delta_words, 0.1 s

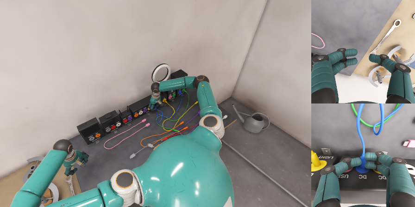R -58 955 874, -8 99 10, -76 0 -65, 4, tips 0 -11 129, 12 10 130, -12 10 131. L -462 847 365, -11 99 6, -52 -1 -85, 24, tips 0 21 130, 12 -20 131, -12 -20 131. Base. Camera 994, -4 72 69, 100 6 0

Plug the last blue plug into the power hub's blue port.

R left 2 up 1 away 4 tipaway 0 close 4t500520484i500482489m500481488 L left 1 down 1 away 2 tipaway 0 open 1t500500500i500500500m500500500 B500500500
